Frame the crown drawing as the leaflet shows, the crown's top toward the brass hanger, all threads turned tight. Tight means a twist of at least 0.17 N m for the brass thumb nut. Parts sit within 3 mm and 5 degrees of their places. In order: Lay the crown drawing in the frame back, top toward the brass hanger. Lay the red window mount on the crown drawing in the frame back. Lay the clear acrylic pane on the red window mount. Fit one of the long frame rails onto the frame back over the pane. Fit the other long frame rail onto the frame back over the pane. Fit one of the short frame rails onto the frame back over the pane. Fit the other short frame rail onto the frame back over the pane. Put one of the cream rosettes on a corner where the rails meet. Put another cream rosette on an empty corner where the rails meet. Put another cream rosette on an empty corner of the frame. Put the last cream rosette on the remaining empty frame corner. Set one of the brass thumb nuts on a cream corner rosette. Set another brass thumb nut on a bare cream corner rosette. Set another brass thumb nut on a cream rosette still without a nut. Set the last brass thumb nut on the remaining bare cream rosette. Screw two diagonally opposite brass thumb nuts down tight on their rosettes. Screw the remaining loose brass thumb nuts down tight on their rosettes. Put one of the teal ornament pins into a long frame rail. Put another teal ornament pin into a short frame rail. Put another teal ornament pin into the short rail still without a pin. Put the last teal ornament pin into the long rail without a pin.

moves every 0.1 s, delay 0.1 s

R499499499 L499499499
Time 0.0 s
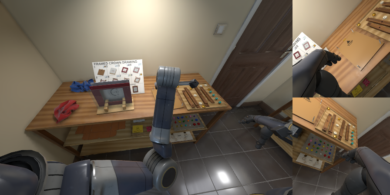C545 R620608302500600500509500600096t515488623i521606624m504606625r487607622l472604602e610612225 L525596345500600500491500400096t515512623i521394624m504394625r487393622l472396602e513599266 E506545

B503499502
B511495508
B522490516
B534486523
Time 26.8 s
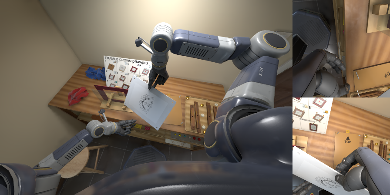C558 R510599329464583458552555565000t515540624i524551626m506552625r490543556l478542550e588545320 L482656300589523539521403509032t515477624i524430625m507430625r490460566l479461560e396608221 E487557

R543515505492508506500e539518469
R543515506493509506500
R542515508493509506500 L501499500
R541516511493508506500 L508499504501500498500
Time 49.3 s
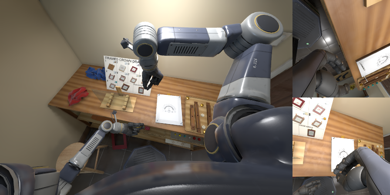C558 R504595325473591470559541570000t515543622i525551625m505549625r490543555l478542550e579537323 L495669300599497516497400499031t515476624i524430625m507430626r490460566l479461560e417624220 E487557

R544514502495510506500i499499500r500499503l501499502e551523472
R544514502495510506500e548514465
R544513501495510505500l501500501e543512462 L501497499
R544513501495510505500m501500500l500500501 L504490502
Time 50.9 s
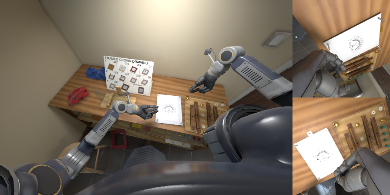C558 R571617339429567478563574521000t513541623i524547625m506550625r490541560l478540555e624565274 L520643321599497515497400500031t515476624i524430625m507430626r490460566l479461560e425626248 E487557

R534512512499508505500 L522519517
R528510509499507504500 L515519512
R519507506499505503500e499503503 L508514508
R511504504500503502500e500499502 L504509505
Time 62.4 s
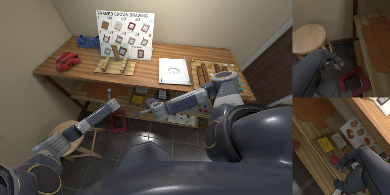C558 R507653322500600500475500597021t515528625i524565626m506565625r490540566l479539560e586580319 L427677339507589545598485513057t515489624i524417625m507417625r490460566l479461560e407612258 E487557

R500520499e500520500 L500519499e501520501
R500519499e500519500 L500518499e500519501
R500519499e500519500 L500519499e501520501
R501518499e501519500 L500519500e501520501
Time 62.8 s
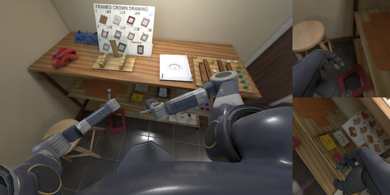C558 R507653322500600500475500597021t515528625i524565626m506565625r490540566l479539560e586580319 L427678339507589545598485513057t515489624i524417625m507417625r490460566l479461560e407612258 E487557

R501518500e501519500 L500518500e500520501
R500517500e500519501 L500517499e499519502
R500514499e500518501 L500514499e498519501
R500510499e500513501 L500510499e499514501
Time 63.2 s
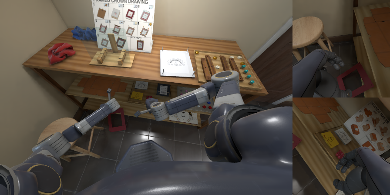C558 R507653322500600500475500597021t515528625i524565626m506565625r490540566l479539560e586580319 L427677339507589545598485513057t515489624i524417625m507417625r490460566l479461560e407612258 E487557

R500507499 L500506500e500508501
L500503500
hold
L500500499
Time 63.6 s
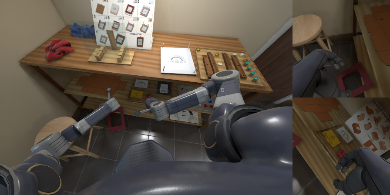C558 R507651322500600500475500597021t515528625i524565626m506565625r490540566l479539560e586579319 L427675339507589545598485513057t515489624i524417625m507417625r490460566l479461560e407612258 E487557

hold
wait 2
R500502500 L500501499
R500505500e500505500 L500505499e501505501
R500508499e500509500 L500509500e501510501
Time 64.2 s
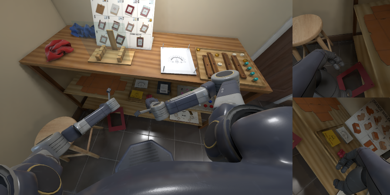C558 R507652322500600500475500597021t515528625i524565626m506565625r490540566l479539560e586579319 L427676339507589545598485513057t515489624i524417625m507417625r490460566l479461560e407612258 E487557

R500512499e500513500 L500512500e500514501
R500516500e500516500 L500515499e500516501
R500520499e500519500 L500519499e501519501
R500523499e500522499 L500523500e502521501
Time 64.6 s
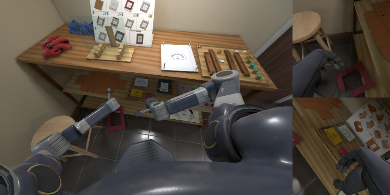C558 R507652322500600500475500597021t515528625i524565626m506565625r490540566l479539560e586578319 L427676339507589545598485513057t515489624i524417625m507417625r490460566l479461560e407611258 E487557

R500524499e500523499 L500525500e502522501
R500523500e500522500 L500523499e501521501
R500520500e500520500 L501520499e501521501
R500519499e500520500 L500519499e501520501
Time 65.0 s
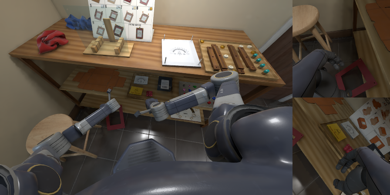C558 R507653322500600500475500597021t515528625i524565626m506565625r490540566l479539560e586579319 L427678339507589545598485513057t515489624i524417625m507417625r490460566l479461560e407611258 E487557

R501519499e500520500 L500519499e501520501
R501521499e500520500 L500520499e501520501
R500520500e500520500 L500519500e501520501
R500518500e500519500 L500518500e500520501
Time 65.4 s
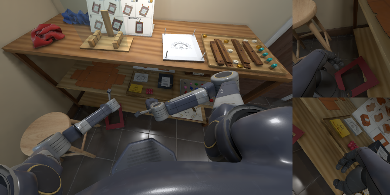C558 R507654322500600500475500597021t515528625i524565626m506565625r490540566l479539560e586579319 L427678339507589545598485514057t515489624i524417625m507417625r490460566l479461560e407611258 E487557

R500519499e500520500 L500520499e500521501
R500521499e500522500 L500521499e501521501
R500521499e500521500 L500520499e501521501
R500519500e500520500 L500519500e500520501
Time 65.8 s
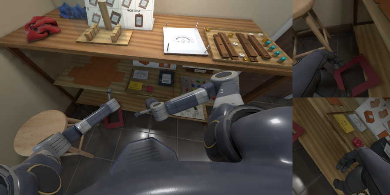C558 R507653322500600500475500597021t515528625i524565626m506565625r490540566l479539560e586579319 L427678339507589545598485514057t515489624i524417625m507417625r490460566l479461560e407611258 E487557

R500520500e500520500 L500520500e501521501
R500520499e500520500 L500520500e501521501
R500520499e500520500 L501519499e500520501
R500520499e500520500 L500520499e500520501
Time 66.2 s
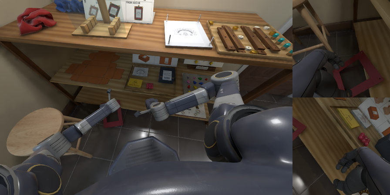C558 R507653322500600500475500597021t515528625i524565626m506565625r490540566l479539560e586580319 L427678340507589545598485513057t515489624i524417625m507417625r490460566l479461560e407612258 E487557

R500520500e500520500 L500520499e500520501
R500520500e500521500 L500520500e501521500
R500519500e500520500 L500519500e501521501
R500519499e500520500 L500519499e500520501
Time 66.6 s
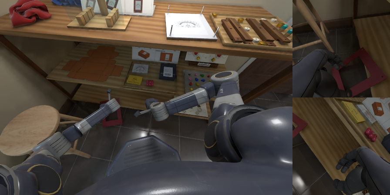C558 R507653322500600500475500597021t515528625i524565626m506565625r490540566l479539560e586579319 L427678340507589545598485513057t515489624i524417625m507417625r490460566l479461560e407611258 E487557

R500519499e500520500 L500519499e500520501
R500520499e500520500 L500519500e501521501
R500520500e500520500 L500520500e501521501
R500520500e500520500 L500521500e501521501
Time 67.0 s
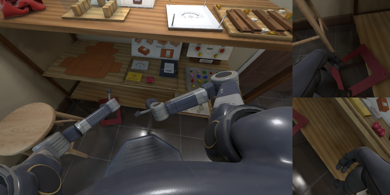C558 R507653322500600500475500597021t515528625i524565626m506565625r490540566l479539560e586579319 L427677339507589545598485514057t515489624i524417625m507417625r490460566l479461560e407611258 E487557

R500520500e500520500 L500520499e500520501
R500520500e500520500 L500519499e500520501
R500519500e500520500 L500519500e500520501
R500519499e500520500 L500519500e501521501
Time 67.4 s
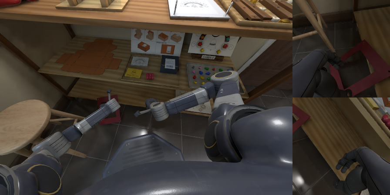C558 R507653322500600500475500597021t515528625i524565626m506565625r490540566l479539560e586579319 L427677339507589545598485513057t515489624i524417625m507417625r490460566l479461560e407611259 E487557

R500517499e500519500 L500516500e500520500
R500513500e501516501 L500513500e499518501
R500509500e501511501 L500509500e499513501
R500505499 L500506499e500507501
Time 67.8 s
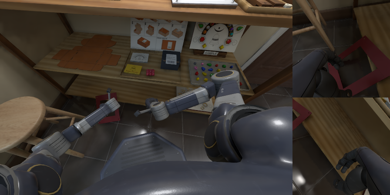C558 R507652323500600500475500597021t515528625i524565626m506565625r490540566l479539560e586578319 L428676340507589545598485513057t515489624i524417625m507417625r490460566l479461560e407611259 E487557

R500502499
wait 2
L500500500
hold
L500502501
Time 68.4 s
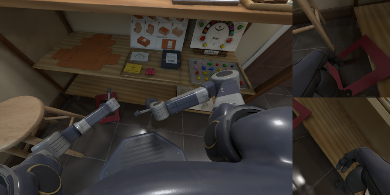C558 R507652322500600500475500597021t515528625i524565626m506565625r490540566l479539560e586579319 L428676339507589545598485513057t515489624i524417625m507417625r490460566l479461560e407612259 E487557

L501511506
L502521511
L503530516500499500500
L503535518e521501521
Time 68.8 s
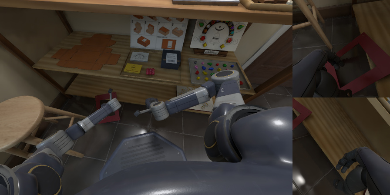C558 R507652322500600500475500597021t515528625i524565626m506565625r490540566l479539560e586579319 L428682343507589545598485514057t515489624i524417625m507417625r490460566l479461560e409613261 E487557

L503534517e522500522
L502529516501500501500e522500519
L502523512e520500515
L502517509e517499512
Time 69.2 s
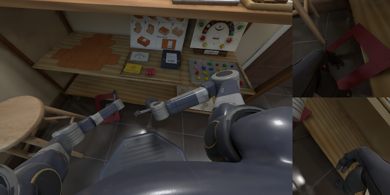C558 R507652322500600500475500597021t515528625i524565626m506565625r490540566l479539560e586579319 L429697350506589545598486514057t515489624i524417625m507417625r490460566l479461560e419613270 E487557

L502514507
L501513506
L501511506
L501508505
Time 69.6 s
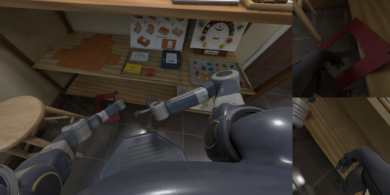C558 R507652322500600500475500597021t515528625i524565626m506565625r490540566l479539560e586579319 L429702353506589545598486514057t515489624i524417625m507417625r490460566l479461560e426613275 E487557

hold
hold
Lt500497500i500502500m500501500
Lt500494500i500505500m500505500
hold
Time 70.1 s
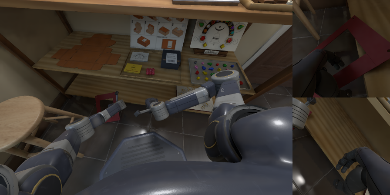C558 R507652322500600500475500597021t515528625i524565626m506565625r490540566l479539560e586579319 L430705355506589546598486514057t515489624i524418625m507417625r490460566l479461560e429613276 E487557

Lt500495500i500505500m500505500
Lt500496500i500505500m500505500
Lt500496500i500505500m500505500
Lt500496500i500505500m500504500
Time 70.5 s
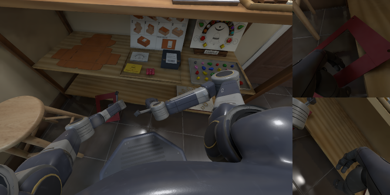C558 R507652322500600500475500597021t515528625i524565626m506565625r490540566l479539560e586579319 L430705355506589545598486514044t515483624i524424625m507423625r490460566l479461560e429613276 E487557

Lt500496500i500505500m500504500
Lt500496500i500505500m500504500
Lt500501500i500501500m500504500
Lt500499500i500501500m499500500
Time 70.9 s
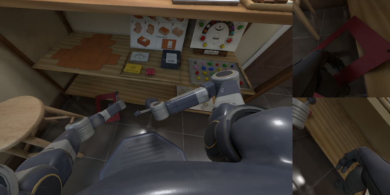C558 R507652322500600500475500597021t515528625i524565626m506565625r490540566l479539560e586579319 L430705355506589545598486514036t515480625i524429626m507429625r490460566l479461560e429613276 E487557

Lt501493498i499504499m500501499r500500499l500500499
Lt501486498i499507499m500503499r500500497l500500497
Lt501484497i499508498m500506498l501500497
Lr500500497
Li499509498m500507498r500500497l501499497
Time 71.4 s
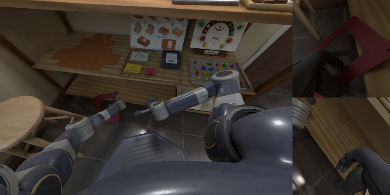C558 R507652322500600500475500597021t515528625i524565626m506565625r490540566l479539560e586579319 L430705355506589545598486514031t515476624i524431625m506430625r490460563l479461557e429613276 E487557

Lt501490498i499509498m500505499
Li499509498r500500497
Lt501492498i499509498m500503500r500500497l500500498
Lt501491498l500500498
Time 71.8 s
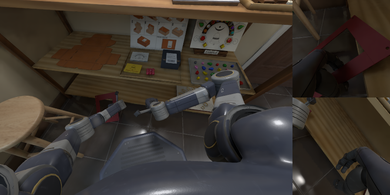C558 R507652322500600500475500597021t515528625i524565626m506565625r490540566l479539560e586579319 L430705355506589545598486514021t515471623i523434625m506436623r490460561l479460554e429613276 E487557

Lt500492498m500502500r500499497l500500498
Lm500502500l500499498
L499495498
L499490495i500507499r499499499
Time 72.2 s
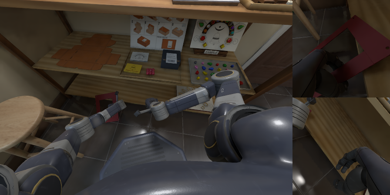C558 R507652322500600500475500597021t515528625i524565626m506565625r490540566l479539560e586579319 L430704354506589545598486514017t515469623i523436624m506439623r491459557l479460552e429613276 E487557

L500487491t501493499l500499499
L502485489i499507499m500501500r499498499
L506483485t501493499i499508499
L510481481i499509498m500503499e485503486
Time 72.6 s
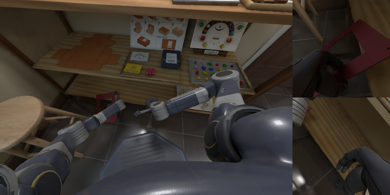C558 R507652322500600500475500597021t515528625i524565626m506565625r490540566l479539560e586579319 L430699351506589545598486514014t515467623i524436625m506439623r490458556l478458551e423614272 E487557

L513481477t501493498e486503485
L513480476t501492498i499510497e490507481
L513480476e496512476
L512479477e498510477
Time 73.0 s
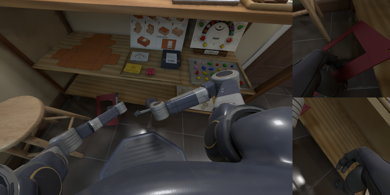C558 R507652322500600500475500597021t515528625i524565626m506565625r490540566l479539560e586579319 L435691342506589545598486514013t514467623i524437625m506440623r490457556l478458551e417616264 E487557

L511476478e496506482
L510474478e497506483
L509472479e501509479
L507469480
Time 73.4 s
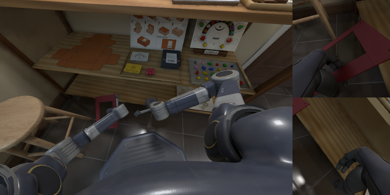C558 R507652322500600500475500597021t515528625i524565626m506565625r490540566l479539560e586579319 L441679331506589545598486514013t514467623i524438625m507440623r490457556l478458551e415619255 E487557

L506467481
L506467481
L505469483
L504473485e496498498
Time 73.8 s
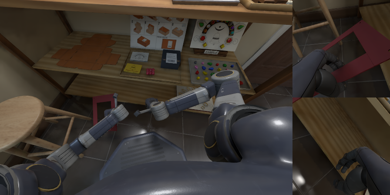C558 R507652322500600500475500597021t515528625i524565626m506565625r490540566l479539560e586579319 L443665323506589546598486514013t514467623i524438625m507440623r490457556l478458551e415621248 E487557

L503480489e496498501
L502486492t502492499m499503499
L501492496
hold
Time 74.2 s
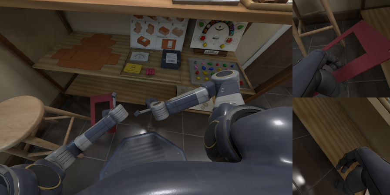C558 R507652322500600500475500597021t515528625i524565626m506565625r490540566l479539560e586579319 L445657318506589546598486514013t514467623i524438625m506441623r490457556l478458551e414621247 E487557

hold
L500500499
hold
hold
R500497500e500497500 L500497500e500497501
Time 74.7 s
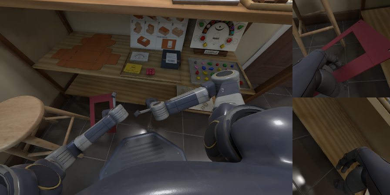C558 R507651322500600500475500597021t515528625i524565626m506565625r490540566l479539560e586579319 L445657318506589545598486514014t514468624i524438625m506441623r490457556l478458551e414621247 E487557

R500493500e500493500 L500493500e500493501
R500488500e500488500 L500488500e500488500
R500484499e500484500 L500484500e500484500
R500481499e500481500 L500481500e500481500
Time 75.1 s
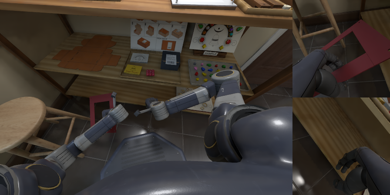C558 R507651322500600500475500597021t515528625i524565626m506565625r490540566l479539560e586579319 L445657318506589545598486514014t514468624i524438625m506441623r490457556l478458551e414621247 E487557

R501478500e501479500 L500478499e500480501
R500474500e501478500 L500474499e500480502
R500475500e501479500 L500474500e501480502
R500479500e500480500 L500478500e501480501
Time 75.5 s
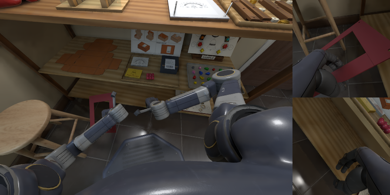C558 R507650322500600500475500597021t515528625i524565626m506565625r490540566l479539560e586579319 L445655318506589546598486514014t514468624i524438625m506441623r490457556l478458551e414622248 E487557

R500480500e500480500 L500480499e500480500
R500480499e500480500 L500480499e500480500
R500480499e500480500 L500481500e500480500
R500480500e500480500 L500480500t503491498e500480500
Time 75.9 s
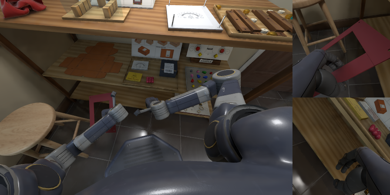C558 R507650322500600500475500597021t515528625i524565626m506565625r490540566l479539560e586579319 L445655318506589545598486514014t514468624i524438625m506441623r490457556l478458551e414622248 E487557

R500480500e500480500 L500480500e500480500
R500479500e500480500 L500479500e500480501
R500480499e500480500 L500479499e500480501
R500480499e500480500 L500480499e500480500
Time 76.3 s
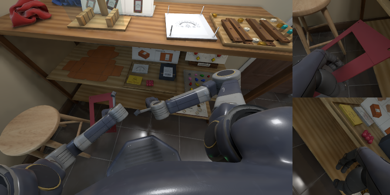C558 R507650323500600500475500597021t515528625i524565626m506565625r490540566l479539560e586578319 L445655318506589545598486514014t515468624i524437625m506441623r490457556l478458551e414621248 E487557

R500481499e500481500 L500481499e500480500
R500481500e500481500 L500481500e500480500
R500479500e500480500 L500479500e500480500
R500479499e500480500 L500479500e500480500
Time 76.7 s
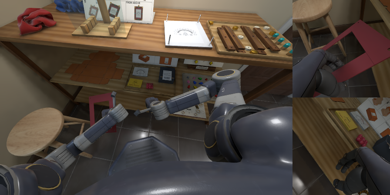C558 R507650322500600500475500597021t515528625i524565626m506565625r490540566l479539560e586580319 L445656318506589545598486514014t515468624i524437625m506441623r490457556l478458551e414622248 E487557

R500479499e500479500 L500478499e500480501
R500480500e500480500 L500479499e500480500
R500479500e500480500 L500479499e500480500
R500479499e500480500 L500480499e500480500
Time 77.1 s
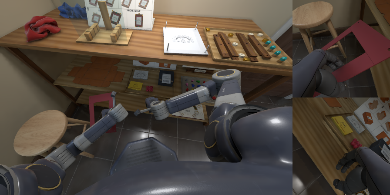C558 R507650322500600500475500597021t515528625i524565626m506565625r490540566l479539560e586579319 L445655318506589545598486514014t515468624i524437625m506441623r490457556l478458551e414622248 E487557

R500479499e500480500 L500479500t501491498i498510497e500480501
R500480500e500480500 L500480500e500480501
R500481500e500481500 L500481499e500480500
R500481499e500480500 L500481499e500480500
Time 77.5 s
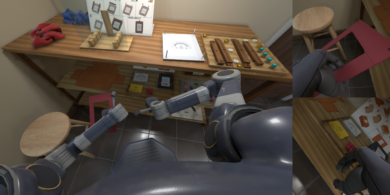C558 R507650322500600500475500597021t515528625i524565626m506565625r490540566l479539560e586578319 L445655318506589545598486514014t515468624i524438625m506441623r490457556l478458551e414621248 E487557

R500480499e500480500 L500479499e500480500
R500479499e500480500 L500478500e500480501
R500479499e500480500 L500479500e500480501
R500481500e500480500 L500482499e500480500
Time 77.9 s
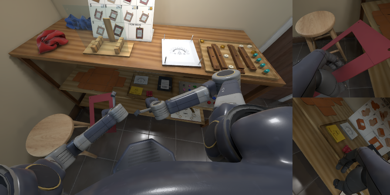C558 R507650322500600500475500597021t515528625i524565626m506565625r490540566l479539560e586580319 L445655318506589546598486514014t515468624i524438625m506441623r490457556l478458551e414622248 E487557

R500485500e499482500 L500485499e500480499
R500490499e499487500 L500489499e500485499
R500494499e500493500 L500494499e500492500
Re500498500
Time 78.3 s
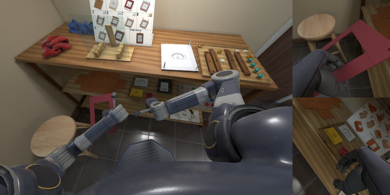C558 R507652322500600500475500597021t515528625i524565626m506565625r490540566l479539560e586579319 L445657318506589545598486514014t515468624i524438625m506441623r490457556l478458551e414621247 E487557

hold
hold
Lt500491498
R500497499 L500496500
R500494499e500494500 L500493500e501495500
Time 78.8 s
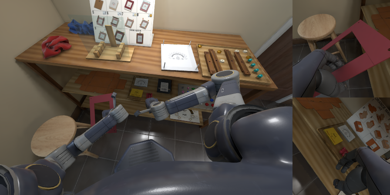C558 R507652322500600500475500597021t515528625i524565626m506565625r490540566l479539560e586579319 L445657318506589545598486514014t514468624i524438625m506441623r490457556l478458551e414621247 E487557

R501490499e500489500 L500489499e501489500
R501485499e500485500 L500485499e500485500
R500481499e500482500 L500482499e500482501
R500478500e500479500 L500478499e500480501
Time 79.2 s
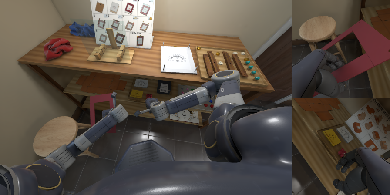C558 R507651322500600500475500597021t515528625i524565626m506565625r490540566l479539560e586580319 L445657318506589545598486514013t514468624i524438625m506441623r490457556l478458551e414622247 E487557

R500475500e501478500 L500474499e500479502
R500475499e501478500 L500475499e500479502
R500477499e500478500 L500477500t503492498i498510497e500479501
R500478500e500479500 L500478500e501479500
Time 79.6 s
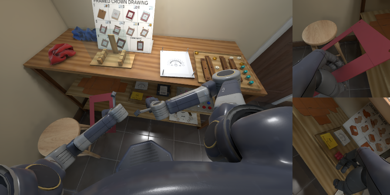C558 R507650322500600500475500597021t515528625i524565626m506565625r490540566l479539560e586580319 L445655318506589545598486514013t514468624i524438625m506441623r490457556l478458551e414622248 E487557

R500479500e500479500 L500479499e500479500
R500479499e500479500 L500479499e500479500
R500478499e500479500 L500478499e500479501
R500479499e500479500 L500479499e500479501
